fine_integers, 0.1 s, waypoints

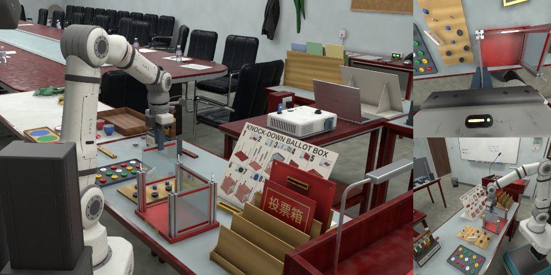R 443 -169 238, 0 0 -100, -79 -61 0, 3. Base. Camera -964 -350 755, 95 1 -32, 2 -100 2
44345,-16920,23834,28186,-13870,26,318,0,0,0

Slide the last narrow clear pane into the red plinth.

44392,-16961,22269,28140,-13840,299,32,9,-10,7
